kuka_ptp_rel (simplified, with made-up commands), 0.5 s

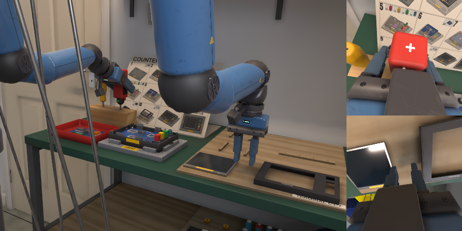R joints 6 7 88 0 -95 -6, 477 -258 49, 0 0 -100, 0 -100 0, 30. L joints 8 7 89 9 -42 -10, 662 274 155, 82 1 -57, 2 -100 0, 70. Torso joints 823. Base. Camera -306 -431 357, 87 43 -25, 46 -89 4

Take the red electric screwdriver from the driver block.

L: PTP_REL {A1 0.36, A2 0.43, A3 -0.40, A4 0.92, A5 -0.19, A6 -1.16}
L: GRIP(32.5)
